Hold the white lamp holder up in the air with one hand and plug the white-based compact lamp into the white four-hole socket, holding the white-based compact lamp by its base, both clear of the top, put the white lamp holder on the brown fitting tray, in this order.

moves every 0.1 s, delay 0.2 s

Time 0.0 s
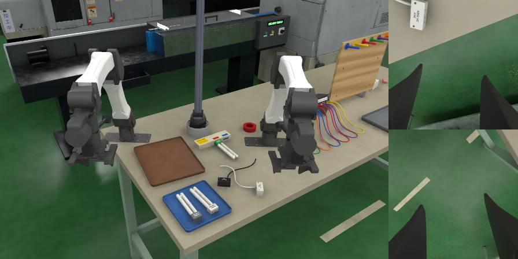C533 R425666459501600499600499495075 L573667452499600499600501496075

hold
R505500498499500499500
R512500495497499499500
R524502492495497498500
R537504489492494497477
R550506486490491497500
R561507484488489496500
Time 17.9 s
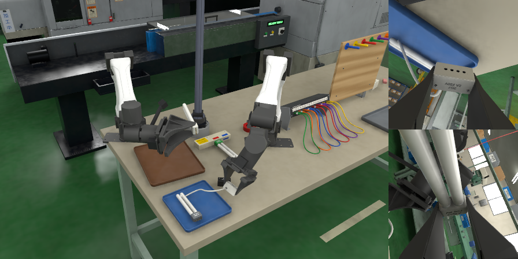C533 R501632457598498479492404472031 L529682447445579472574531440045

L470470487508482526500
L470469488509483527500
L471467488509484527500
L473465489510485527500
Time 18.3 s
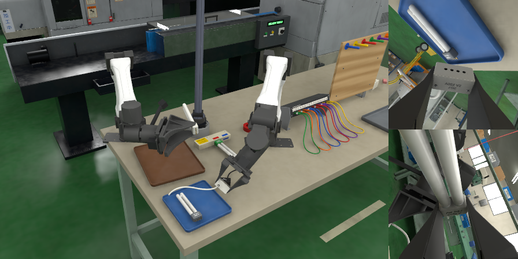C533 R501632457598498479492404472031 L522676444435568467575550457045

L474462490511487527500
L475460491512488528500
L477459493513490528500
L478458496514491528500
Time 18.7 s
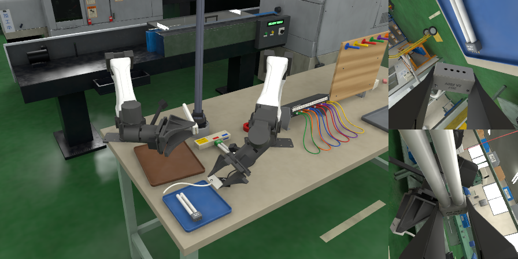C533 R501632457598498479492404472031 L515669442426556463566570473045

L480456497514493528500
L481454497515494528500
L483453499516496528500
L486452500516497527500
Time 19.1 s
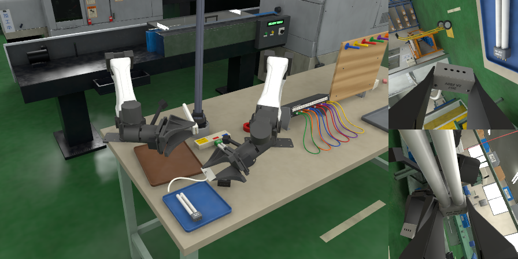C533 R501632457598498479492404472031 L510660441418543463550586488045

L488452503517499527500
L490452505518500526500
L492454506517502524500
L494458507516503521500
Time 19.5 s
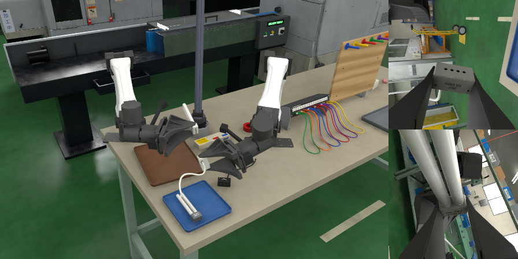C533 R501632457598498479492404472031 L506650441411528464529596504045

L496465507513503517500
L498473506510503513500
L499481505
hold
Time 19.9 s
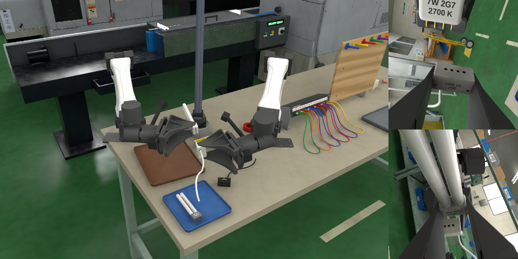C533 R501632457598498479492404472031 L504640442406517469511598519045

hold
hold
hold
R502502496501501500500
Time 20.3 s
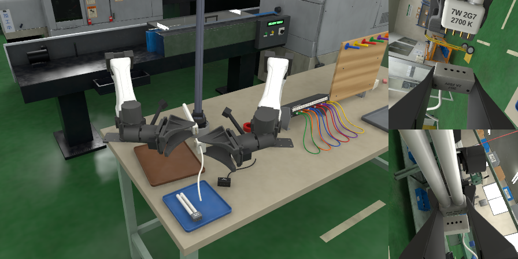C533 R501632457598498479492404472031 L504638443405514471507597523045

R505507491501503501500
R507510486502504502500
R507511481503505502500
R506511480
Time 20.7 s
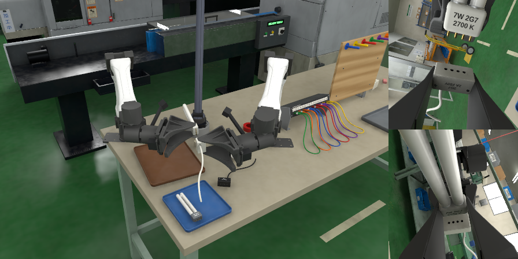C533 R502632456598499479493404472031 L504637443405514471507597523045

R505510480502504502500
R504508484
R503505488
hold
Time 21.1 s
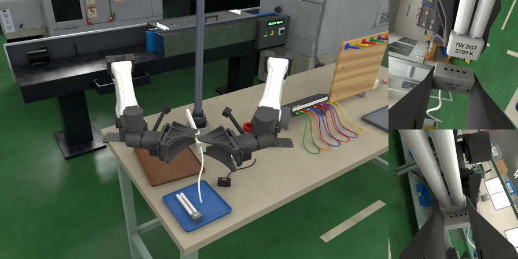C533 R504635451597500476493405470031 L504637443405514471507597523045

hold
hold
hold
R501501497501501501500
hold
